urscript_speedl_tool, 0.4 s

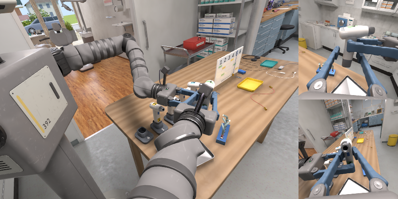R 154 278 403, 50 12 86, 86 6 -51, 26. L 153 314 408, 86 7 -50, -50 -3 -86, 60. Camera 1392, -7 56 83, 99 12 0

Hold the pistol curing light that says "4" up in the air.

speedl(in_tool([0.000, 0.000, 0.000, 0.00, 0.00, 0.00]), a=5) # right
rq_move(255) # right
speedl(in_tool([0.000, -0.001, 0.000, -0.02, 0.00, 0.00]), a=5) # left
rq_move(209) # left
